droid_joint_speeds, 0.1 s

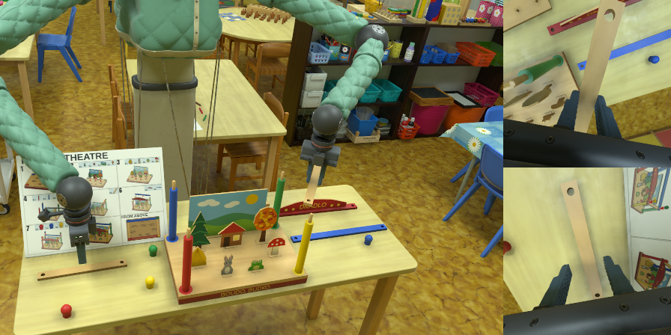R joints 59 52 -93 84 -108 61 128, 755 -411 70, 0 0 -100, -100 1 0, 50. L joints 69 48 -88 96 74 -78 14, 789 280 255, -1 1 -100, 58 81 0, 25. Torso joints 911. Camera 1790 -392 1006, -77 35 -53, 35 93 11

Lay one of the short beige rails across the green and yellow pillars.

[-0.01, 0.00, 0.00, 0.00, 0.00, -0.01, 0.00, 0.55, 0.04, -0.26, 0.18, -0.11, 0.01, -0.20, 1.17, 1.00, 0.006]
